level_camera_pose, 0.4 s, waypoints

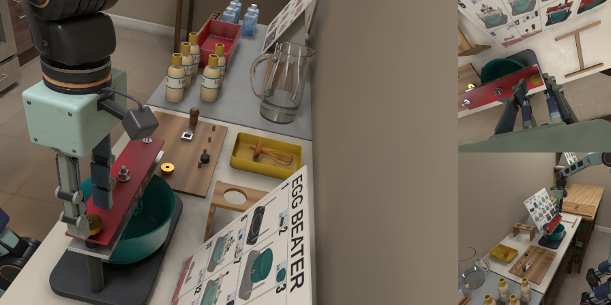R -124 368 343, 0 100 0, -26 0 -97, 44. Base. Camera 1380, 9 59 80, 99 -15 0
R469592336500600500474500403044 B500500500

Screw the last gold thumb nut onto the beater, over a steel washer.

R471586345501600500522500402044
